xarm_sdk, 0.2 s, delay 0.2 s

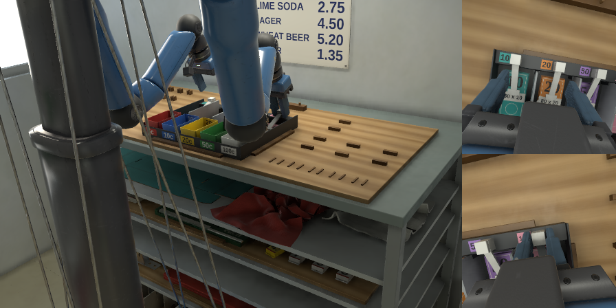R 569 -23 60, 37 0 -93, 0 -100 0, 25. L 537 201 112, 41 -1 -91, -1 -100 0, 94. Base. Camera -612 -753 514, 72 57 -39, 60 -80 -5
right.set_servo_cartesian([569.4, -23.4, 59.9, -180.0, -21.6, -0.3])
right.set_gripper_position(222)
left.set_servo_cartesian([537.2, 201.2, 112.2, 179.7, -24.5, -0.7])
left.set_gripper_position(850)
base.move(0.0, 0.0, 0.0)

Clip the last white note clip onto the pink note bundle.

right.set_servo_cartesian([570.3, -23.5, 70.8, -180.0, -21.4, -0.3])
right.set_gripper_position(271)
left.set_servo_cartesian([536.9, 208.7, 116.6, 179.6, -25.7, -0.4])
